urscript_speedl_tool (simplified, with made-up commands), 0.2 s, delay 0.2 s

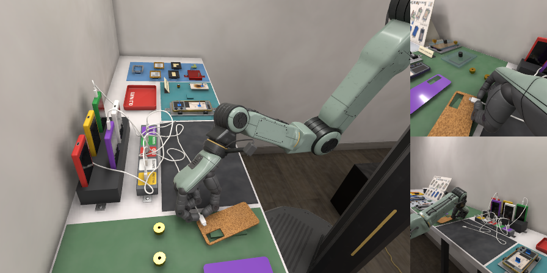R 34 521 339, 20 89 -41, -92 3 -39, 0, tips 22 42 129, 24 68 131, 8 54 77, -14 51 68. Base. Camera 532, 5 61 79, 100 -9 0

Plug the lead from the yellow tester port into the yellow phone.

speedl(in_tool([0.000, 0.000, 0.000, 0.00, 0.00, 0.00]), a=5)
rq_move(254)
set_thumb([-0.002, -0.005, 0.003])
set_index([-0.006, 0.005, 0.003])
set_middle([0.000, 0.000, 0.000])
set_ring([0.000, 0.000, 0.000])
set_base([0.000, 0.000, 0.00])
